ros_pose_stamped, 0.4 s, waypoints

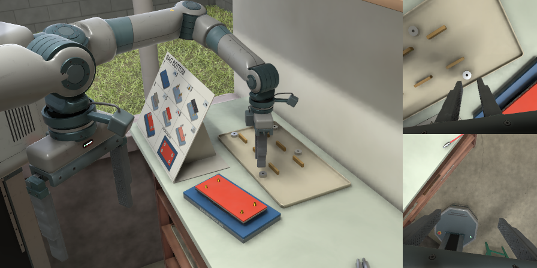R 512 -102 352, 0 0 -100, 0 -100 0, 128. L 453 563 72, -1 0 -100, 58 -81 0, 33. Camera 969 -434 809, -51 70 -50, 82 56 -5
right_pose: {position: {x: 0.5124, y: -0.1023, z: 0.3520}, orientation: {x: 1.000, y: 0.000, z: -0.001, w: 0.001}}
right_gripper: {position: 0.1280}
left_pose: {position: {x: 0.4525, y: 0.5628, z: 0.0716}, orientation: {x: -0.952, y: -0.305, z: 0.005, w: 0.001}}
left_gripper: {position: 0.0329}

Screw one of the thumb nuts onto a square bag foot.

right_pose: {position: {x: 0.5121, y: -0.1022, z: 0.3521}, orientation: {x: 1.000, y: 0.000, z: -0.001, w: 0.001}}
left_pose: {position: {x: 0.4553, y: 0.5736, z: 0.0371}, orientation: {x: -0.915, y: -0.404, z: 0.000, w: 0.001}}
